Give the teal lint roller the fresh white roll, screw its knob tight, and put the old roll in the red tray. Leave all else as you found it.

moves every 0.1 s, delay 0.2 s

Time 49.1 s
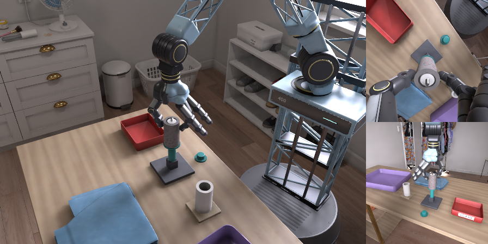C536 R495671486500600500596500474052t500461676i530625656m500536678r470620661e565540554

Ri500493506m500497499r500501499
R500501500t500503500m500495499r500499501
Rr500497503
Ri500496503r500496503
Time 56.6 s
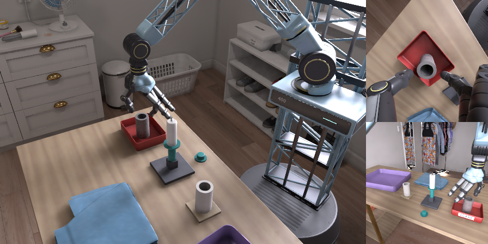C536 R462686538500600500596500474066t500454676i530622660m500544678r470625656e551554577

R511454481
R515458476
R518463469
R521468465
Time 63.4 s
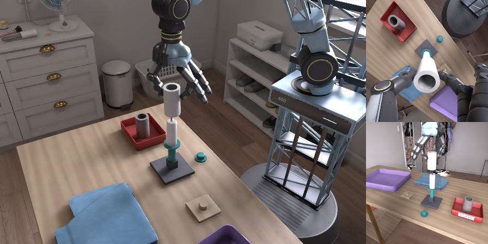C536 R495639486500600500596500474050t500462676i530613666m500535678r470613666e579531555

hold
hold
hold
R500505501
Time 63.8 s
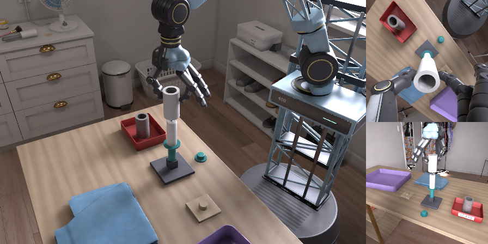C536 R494641486500600500596500474050t500462676i530613666m500535678r470613666e579531555

R500510501
R500512501
R500511500
R500511500
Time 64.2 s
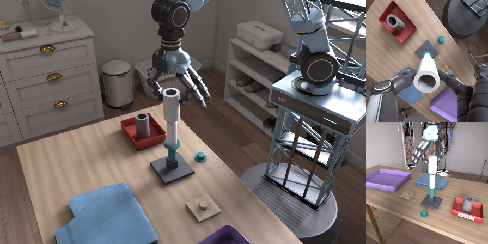C536 R494644487500600500596500474050t500462676i530613666m500535678r470613666e578532555

R500511500
R500513500
R501516500
R501522500
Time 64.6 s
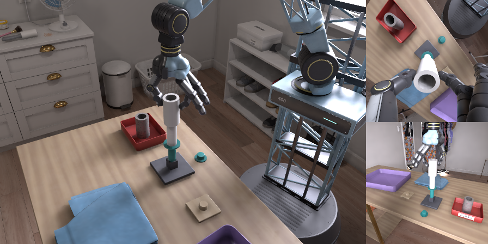C536 R494650487500600500596500474050t500462676i530613666m500535678r470613666e575533555

R501528500
R501532500
R500532500
R501528501
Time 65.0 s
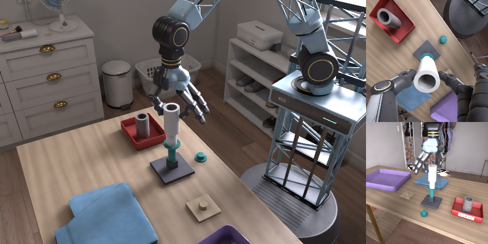C536 R495661487500600500596500474050t500462676i530613666m500535678r470613666e570536554

R501521500e488508502
R501513500e491506502
R500508500t500502499m500497499e495503500
Rt500501500m500499500
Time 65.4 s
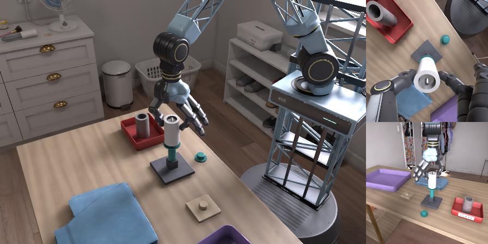C536 R495671487500600500596500473050t500462676i530613666m500535678r470613666e565539554

Rt500499500m500501500
hold
Rt500499500m500501500
Rt500498500m500501500
Rt500496500m500503500
Rt500492500i500504497m500506500r500504497
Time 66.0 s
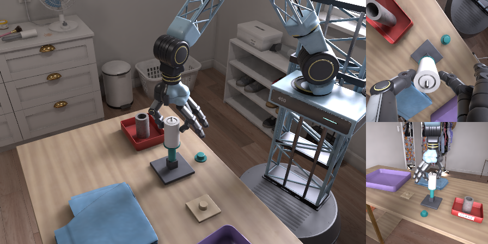C536 R495672487500600500596500474054t500460676i530613666m500538678r470613666e565540554

Rt500492500i500507495m500508500r500507495
Ri500509493r500509493
Ri500507494r500507494
R500500500500500498500i500505496r500505496
R500500500499500496500
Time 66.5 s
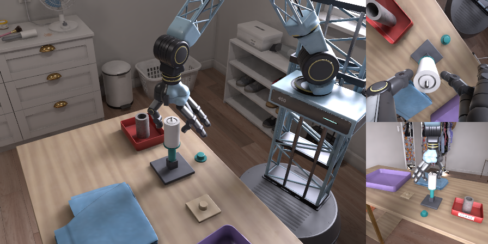C536 R495672487500600500596500474068t500453676i530621660m500545678r470621660e565540554

R499498500499501496500
R500492500500502500500r500501500
R501483500501504504500
R501472500501506503500
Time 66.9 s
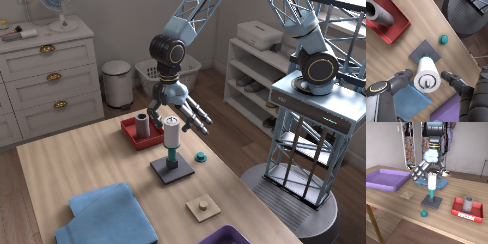C536 R495671487503600499596497472069t500453676i530624657m500545678r470625657e564540555

R504466502500507500500t500503500i500500499m500497500
R513468508500507499500t500506500m500494500
R525476515500507499500t500510500m500490500
R536490521500508499500t500507500m500494500
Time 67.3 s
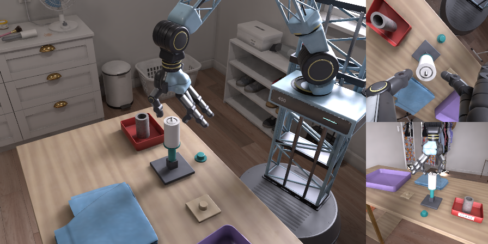C536 R497658488501600500593499463065t500454676i530622660m500543678r470623658e574534555

R539506523500508499500i500504497m500494499r500500499
R537521521499507499500t500501500i500505495m500499500r500501499
R531533518499507498500t500503500m500496500r500502498
R522542514500507498500t500503499i500502498m500496499r500503497
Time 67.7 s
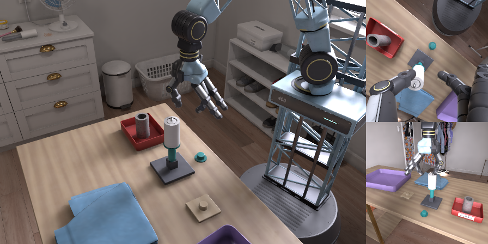C536 R513659497501600499588498453052t500461676i530622659m500536678r470621660e589526556

R515546509500507499500t500509498i500496503m500487497r500500499
R511548506500508499500t500502500i500501500m500499500r500503497
R508549505500508499500t500503500m500497500
R505550503499507500500t500499501m500505502r500508493
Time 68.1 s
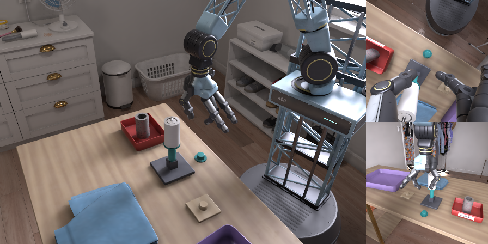C536 R520679502503600498582496443038t500466675i530622659m500528676r470619662e583529556

R504548502499507500500r500505496
R503541501499507500500r500505496
R501533501500507500500r500501499
R501525501500506500500
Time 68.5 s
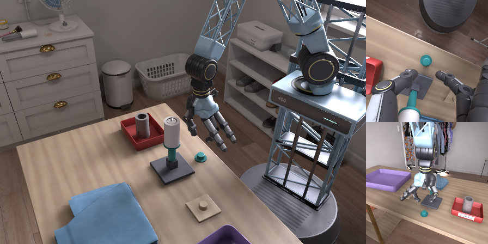C536 R522699503504600497575495434044t500465676i530625657m500532678r470624657e569537553

R501517500500504500500r500501499
R500510500499502500500
R500505500
hold
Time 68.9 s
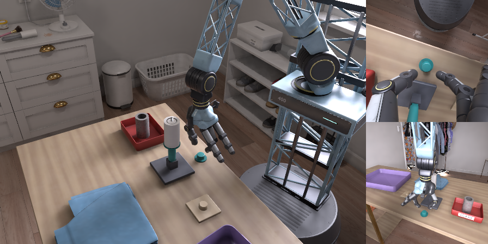C536 R522707503504600496570494429044t500465676i530625657m500532678r470623659e563541551

hold
R500500500
hold
R500502500t500503500m500497500
R500505499t500501500m500498500r500501498
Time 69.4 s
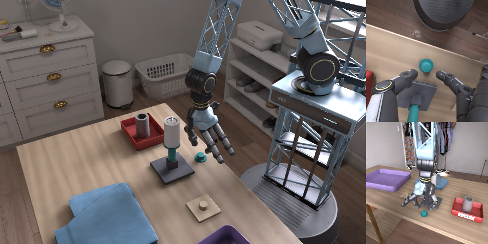C536 R522708503504600496570494429044t500465676i530625657m500532678r470623658e563541551

R500510499t500505499i500498502m500491498r500500499
R500517499t500502500i500500499m500498500r500502498
R501520499t500503499i500499500m500496499r500503497
R500518500t500508498i500497502m500489497r500502498
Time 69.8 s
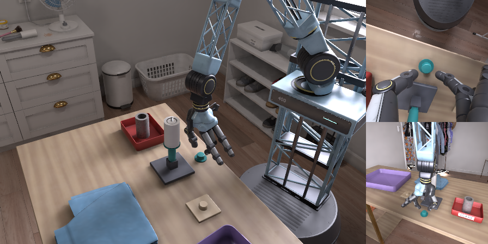C536 R522711503504600496570494429037t500468675i530624657m500528677r470620661e559544549

R500511500t500501500i500503497m500499500r500504496
R500506500t500503501m500498501
R500504500t500501500i500506495m500498500
Rt500508498i500502499m500487496r500502498
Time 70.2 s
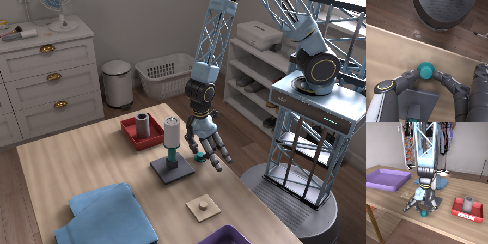C536 R522718502504600496570494429029t500471675i530618662m500524677r470619662e555547547

Rt500513496i500497503m500479492r500498502
Rt500513496i500492507r500494504
Rt500514496i500492506m500480493r500494505
R500498500i500492506m500480493r500494504
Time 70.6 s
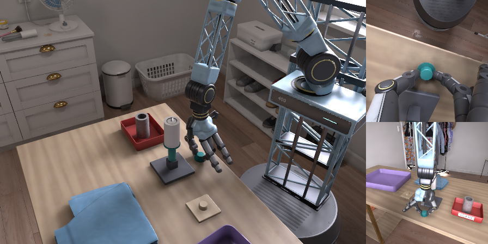C536 R522719502504600496570494429026t500472675i530619662m500522677r470617664e555547546

R500492500500497500500i500494504r500492505
R500483500500492500500i500498501
R500472501500488500500m500479492r500493504
R500463500500486500500r500493504
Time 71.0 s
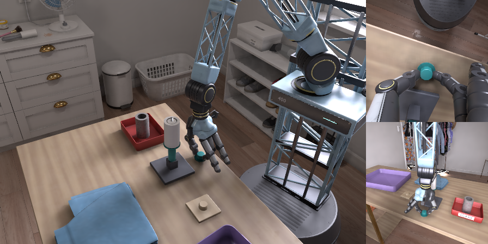C536 R522716502504600496573494432026t500473675i530607671m500522677r470608670e557545548

R499455500500485500500
R499450499500484500500r500494503
R498449499500484499500
R498449499500485499500
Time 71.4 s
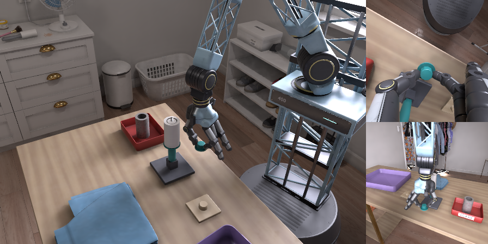C536 R522699502504600497586495449026t500473675i530603673m500522677r470601674e569537556

R497449498500485499500i500505497r500497501
R496449498500484499500
R495449497500484499500t500514495r500497501
R494449497500485499500e525490506
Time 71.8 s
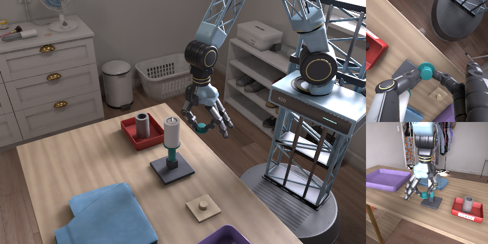C536 R521677502505600498595495470026t500473675i530604673m500522677r470597675e583529561

R493449496500485499500
R490450494500485499500
R487452492500485499500
R481458489500484500500
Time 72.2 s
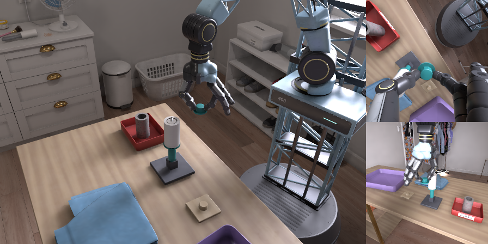C536 R519655501505600500600495493026t500473675i530608671m500522677r470595676e594525562

R471472484500484500500
R463490479500485499500
R460510477500485499500
R465524479500485500500
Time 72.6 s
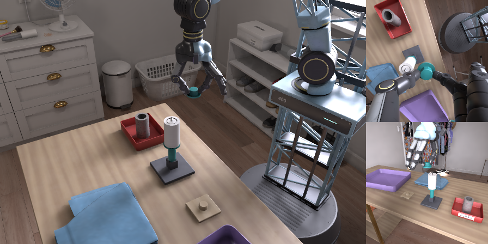C536 R509639495505600501598495517026t500473675i530608670m500522677r470595676e586529563

R475529485500484501500
R485528491499485501500
R493523496499489501500
R497517498500492501500
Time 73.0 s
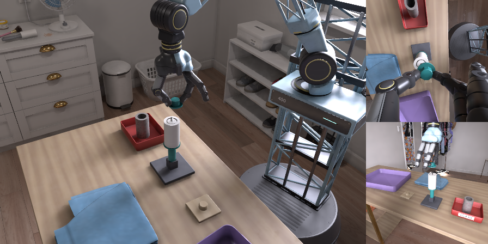C536 R496649488506600503592494539026t500473675i530608670m500522677r470595676e567539563

R499511499500495501500
R500506500500497500500
R501503500
hold
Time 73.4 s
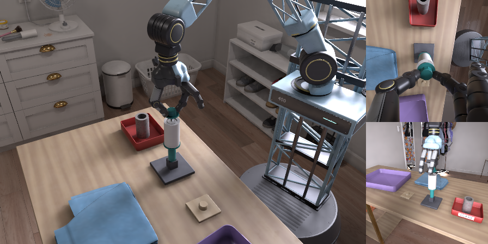C536 R495655487505600503587494549026t500473675i530608670m500522677r470595676e564541563

hold
R500500500
hold
hold
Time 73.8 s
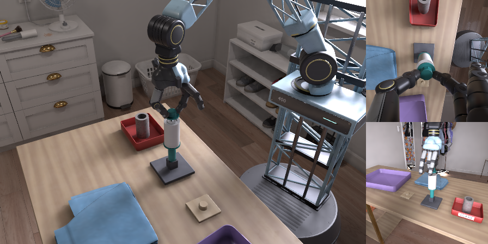C536 R495656487505600503587494550026t500473675i530608670m500522677r470595676e564541563

R500500500
R499501499
R499502499
R500503500
R501505500
R500506500
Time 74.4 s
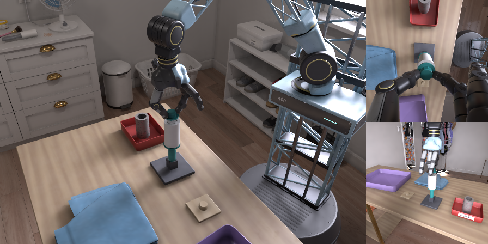C536 R495657486505600503587494549026t500473675i530608670m500522677r470595676e563542563

R500504500
R500501500
hold
hold
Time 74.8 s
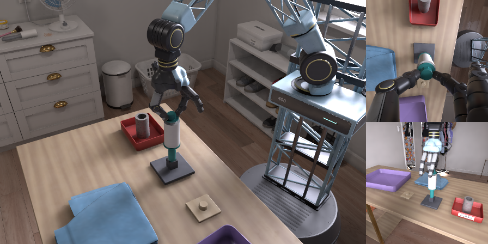C536 R495659486505600503587494550026t500473675i530608670m500522677r470595676e562542563

R500502500
R500504500
R500504500
R500502500500503501500
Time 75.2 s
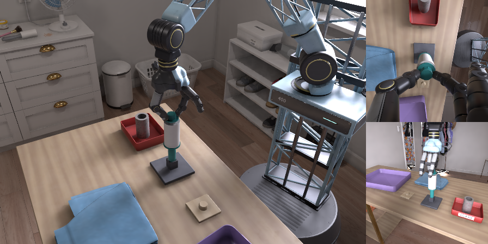C536 R495659486505600503587494550026t500473675i530608670m500522677r470595676e562542563

R500501500500521500500
R500501500500539500500e507494492
R500501500500547501500
R500501501500548501500
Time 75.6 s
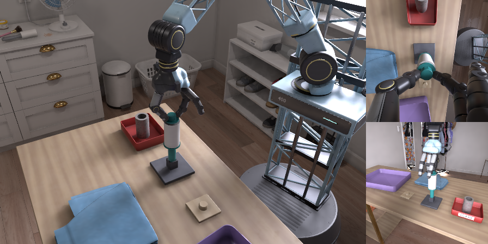C536 R495659486505600502595494531026t500473675i530608670m500522677r470595676e564541561

R500501500500547502500
R500501500501546502500
R500501500501546501500
R500501500502545501500
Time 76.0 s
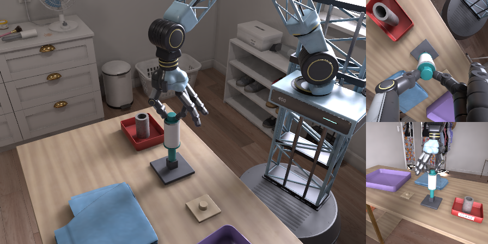C536 R495659486503600498592496462026t500473675i530608670m500522677r470595676e570536554

R500501501502545502500
R500501500502544502500
R500501500502544501500
R500501500502544500500
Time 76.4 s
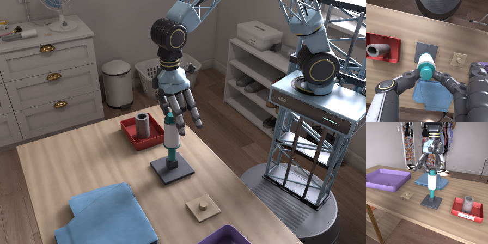C536 R494659486501600498547498412026t500473675i530608670m500522677r470595676e575533547

R501501500502544500500
R501502501501544500500m500481493
R501502501501545500500e505499491
R501501500501545500500
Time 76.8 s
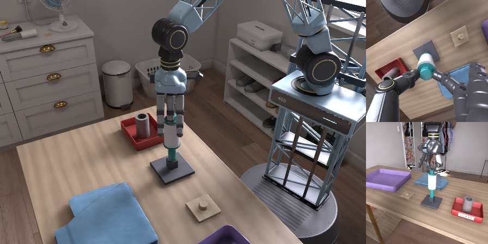C536 R494659486500600499483499401026t500472675i530608670m500521676r470595676e578532542

R501501500501545500500
R501502500501545500500
R501502500501545499500
R501501500501545499500
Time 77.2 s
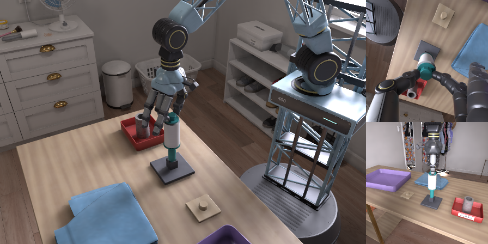C536 R494659486499600499425499434026t500472675i530608670m500521676r470595676e580532537

R501502499501545499500
R502502499501545500500
R502502499501545500500
R501502499500545499500
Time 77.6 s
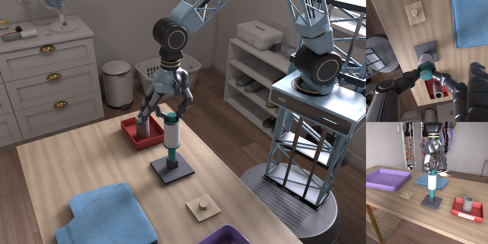C536 R494660487500600500400500496026t500472675i530608670m500521676r470595676e583531533

R501502499500544499500e501500493
R501502498500544499500
R501502498500545500500
R501502498500545500500
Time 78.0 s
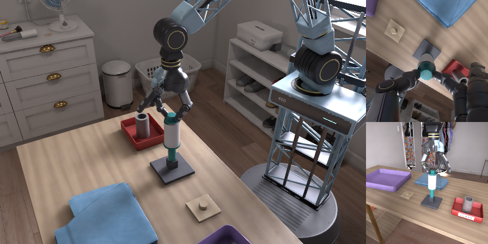C536 R494660487500600500420500559026t500472675i530608670m500521676r470595676e584531529

R501502498500545500500
R500502498500545499500
R500502498500545500500
R500502498500545500500
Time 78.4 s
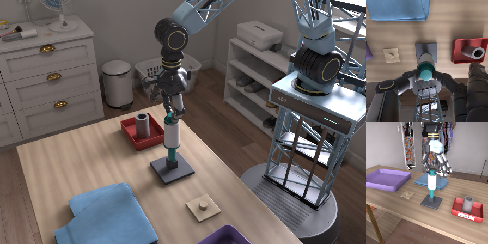C536 R495660487500600500475499597026t500472675i530608670m500522676r470595676e587531524

R500502498500545500500
R500502498500544500500t500513496m500482495
R500501498500531500500t500506498m500492498
R500499499499513500500t500499500m500499500
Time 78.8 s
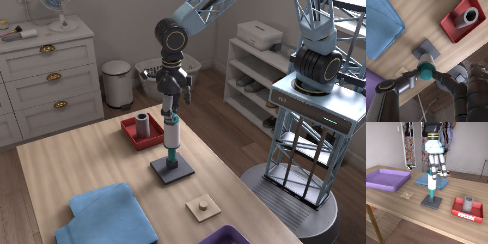C536 R495660487500600501541499591026t500473675i530608670m500522676r470595676e589531519

R499499499m500500499
Rt500499500m500500499
Rt500499500m500500499
Rt500498500m500500499
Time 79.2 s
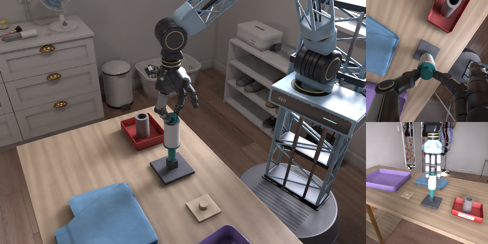C536 R495659486500600500559500581030t500471675i530608670m500525677r470595676e589531518

Rt500495500i500503498m500505500r500505497
R500499500500488500500i500508494m500507501r500516491e498499506
R500499500500470500500t500496500i500511492m500508501r500517491
R500499501500459500500i500508494m500504501r500521487
R500499500500455500500t500498501r500516489
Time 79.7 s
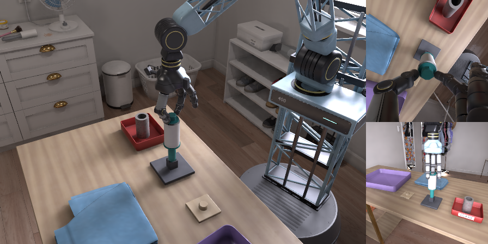C536 R495659486500600500547500588039t500467675i530611668m500530677r470603672e588531520

R500498500500455500500i500505496r500511491
R499499500499455500500i500505495r500506495
R500500500499455500500i500505495r500502498
R500500501500456500500i500505496r500505496
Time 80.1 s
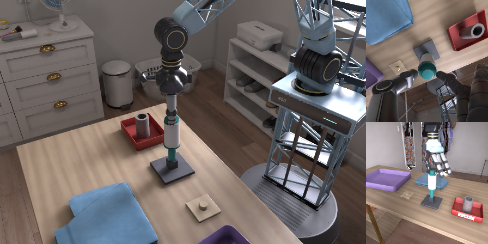C536 R495659486500600501482499598044t500465676i530619662m500533678r470622659e587531524

R500499501500456499500i500508493r500503497
R500500500500455499500
R500500500499455500500i500504496e494500513
R500500500499456500500
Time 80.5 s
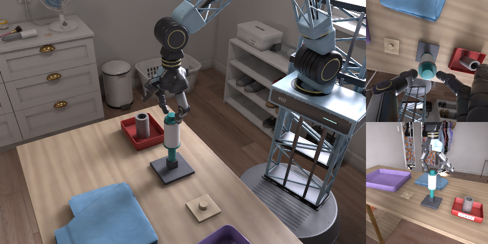C536 R495659486500600501424500565045t500465676i530622659m500533678r470624657e585531528

R500499501500456500500
R500500500500455500500
R501500500500455499500
R500500501500456499500
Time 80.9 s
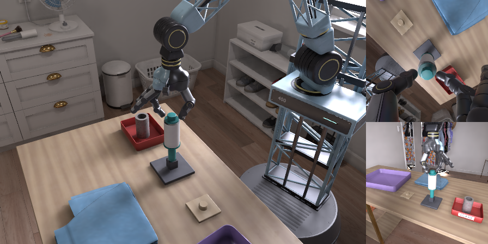C536 R495659486500600500400500503045t500465676i530624657m500533678r470625657e583531533

R500500500499456500500
R500500500499455500500
R500500501500455500500
R500501500500456499500e492503513
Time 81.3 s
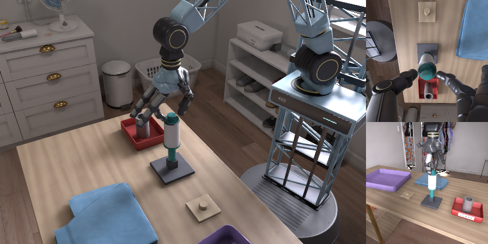C536 R495658486500600500420500440045t500465676i530625657m500533678r470625657e581531537

R500500500500456499500
R499499501500455500500
R500500500500455500500
R501500500500456500500
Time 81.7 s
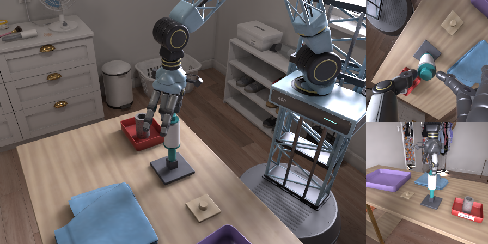C536 R495659486500600500476500403045t500465676i530625657m500533678r470625657e578532542

R500500501499456499500
R500500500499455499500
R500500500500455500500
R500500500500456500500e491505515
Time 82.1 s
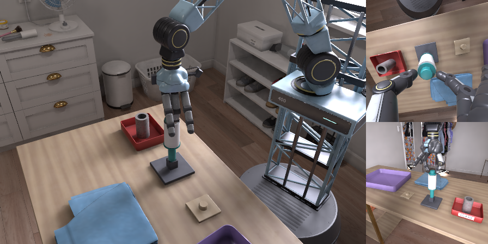C536 R495658486500600500542500409045t500465676i530625657m500533678r470625657e576533547

R500500500500456500500
R499500501500455500500
R500500500500454499500
R501501500500454499500
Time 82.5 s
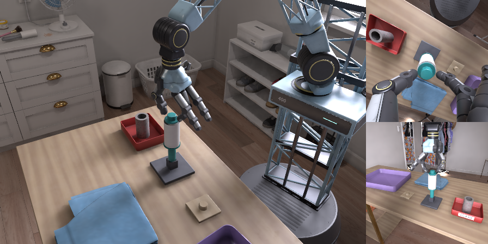C536 R495659486500600500590500456045t500465676i530625657m500533678r470625657e572535554

R499502500499454500500t500504500m500497501
R500501500499454500500t500503500m500498500
R500501500500461500500t500501500m500499500
R500502500500479500500t500503500m500498500
